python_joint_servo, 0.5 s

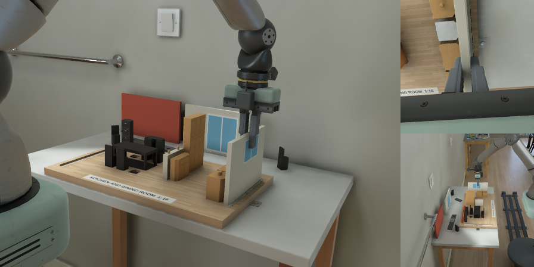R joints 13 36 -10 100 8 45 -28, 532 -190 133, -1 0 -100, 0 -100 0, 10. Torso joints 528. Base. Camera -236 -490 360, 85 46 -25, 49 -87 5
arm.servo_j([0.234, 0.621, -0.180, 1.753, 0.146, 0.787, -0.482])
arm.gripper.move(0.010)
torso.move(0.528)
base.move(0.000, 0.000, 0.000)

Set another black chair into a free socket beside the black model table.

arm.servo_j([0.230, 0.595, -0.184, 1.748, 0.140, 0.818, -0.478])
arm.gripper.move(0.025)
